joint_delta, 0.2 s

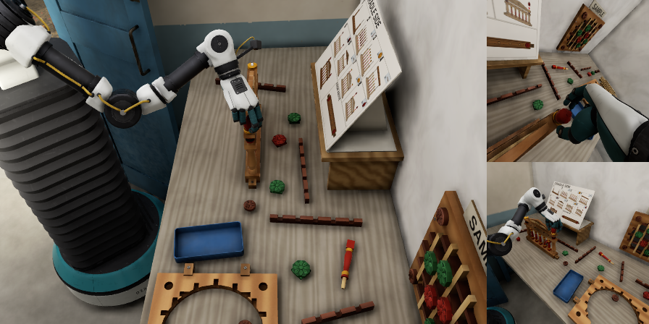R joints 30 30 83 -11 -107 74, 458 -541 242, 0 0 -100, -4 -100 0, 43, tips 15 17 124, 24 76 125, 6 76 125, -10 40 66, -21 39 60. Torso joints 448. Base. Camera 13 -1303 1024, 33 60 -73, 84 -54 -6

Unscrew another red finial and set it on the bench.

R499500502500499500499t500503500i500498500m500498500r500500500l500500500
